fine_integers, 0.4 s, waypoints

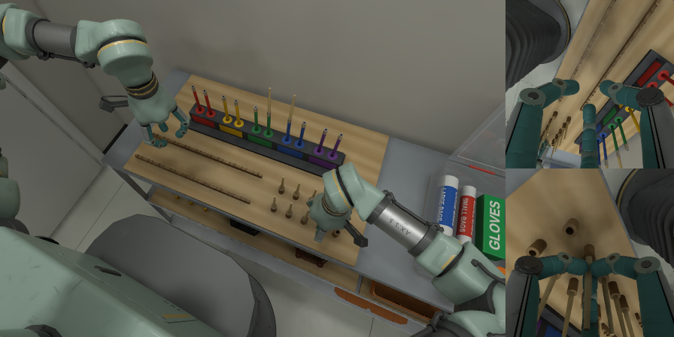R 414 -214 858, 0 0 -100, -54 84 0, 4, tips 0 -11 132, 7 5 131, -9 6 131. L 397 200 1031, 0 0 -100, 46 89 0, 30, tips 0 23 146, 20 -12 147, -20 -12 147. Base. Camera 161 -168 1565, 40 24 -89, 45 -89 -4
41400,-21374,85788,-8839,30107,14,383,0,-1074,13150,746,462,13091,-858,557,13131,39716,19966,103096,7463,30515,-27,2997,0,2266,14644,1986,-1172,14673,-1995,-1191,14664,0,0,0

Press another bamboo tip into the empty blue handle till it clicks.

42348,-22840,88044,-8841,30113,12,0,0,-603,12865,345,229,12802,-270,151,12724,39688,19967,103110,7463,30511,-26,3010,0,2265,14648,1981,-1160,14677,-1952,-1133,14667,11,-9,-2
